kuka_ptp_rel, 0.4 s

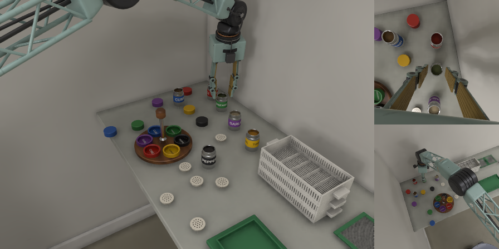R joints -15 69 46 8 61 121, 1079 315 91, 5 13 -99, 94 -34 0, 60. Torso joints 166. Camera 406 -578 694, 40 72 -57, 86 -50 -3

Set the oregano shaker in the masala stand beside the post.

PTP_REL {A1 -0.02, A2 0.51, A3 -0.33, A4 0.01, A5 -0.15, A6 0.00}
